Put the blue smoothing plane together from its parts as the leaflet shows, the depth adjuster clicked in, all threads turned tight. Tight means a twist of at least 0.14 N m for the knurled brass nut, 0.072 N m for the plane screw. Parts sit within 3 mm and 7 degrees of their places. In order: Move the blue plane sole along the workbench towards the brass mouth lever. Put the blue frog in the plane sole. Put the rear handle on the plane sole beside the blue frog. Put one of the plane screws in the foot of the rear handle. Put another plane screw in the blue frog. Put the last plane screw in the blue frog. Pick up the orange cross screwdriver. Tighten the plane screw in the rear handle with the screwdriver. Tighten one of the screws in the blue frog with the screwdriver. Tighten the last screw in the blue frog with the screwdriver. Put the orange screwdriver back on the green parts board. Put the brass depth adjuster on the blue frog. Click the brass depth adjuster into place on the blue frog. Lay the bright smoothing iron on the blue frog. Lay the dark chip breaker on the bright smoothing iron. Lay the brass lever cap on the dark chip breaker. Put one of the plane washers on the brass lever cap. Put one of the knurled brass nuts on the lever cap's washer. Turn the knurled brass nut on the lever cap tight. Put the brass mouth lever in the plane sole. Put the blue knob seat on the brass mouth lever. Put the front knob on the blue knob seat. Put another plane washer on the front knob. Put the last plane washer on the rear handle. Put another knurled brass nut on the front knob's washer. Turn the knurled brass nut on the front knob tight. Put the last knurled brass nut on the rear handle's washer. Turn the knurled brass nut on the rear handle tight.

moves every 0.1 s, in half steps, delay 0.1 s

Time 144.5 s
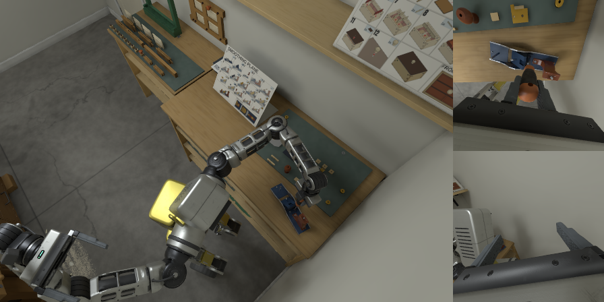C562 R412658256592524469470493405110e372710243 L563784333489599498522501403031e541737400

L502506501500616500500
L502506501500616500500
L502506501498616499500e504498493
L502506501498616499500
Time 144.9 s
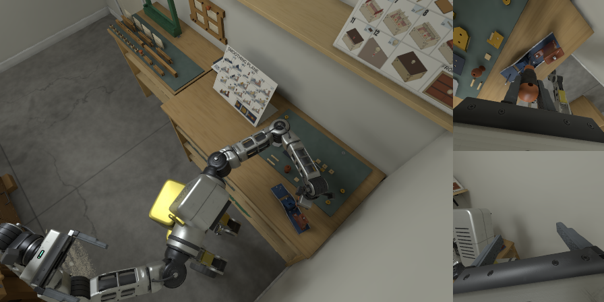C562 R412658256592524469470493405110e372710243 L563784334491599507441501419031e542738397

L503506500498616499500
L503506500500616500500
L503506500499616502500
L503506500497616500500e495500509
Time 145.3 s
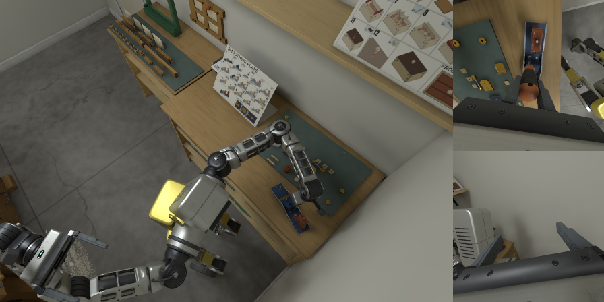C562 R412658256592524469470493405110e372710243 L563784334500599512400501492031e543738396

L503506500497616500500
L503506497499616502500
L503506497499616502500
L501508498499616502500
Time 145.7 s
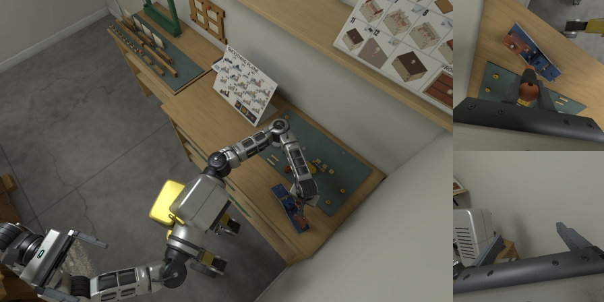C562 R412658256592524469470493405110e372710243 L564784334508599508429500570031e541739399

L501508498499616502500e487504524
L500508497499616502500
L500508497499616502500
L500508497499616502500
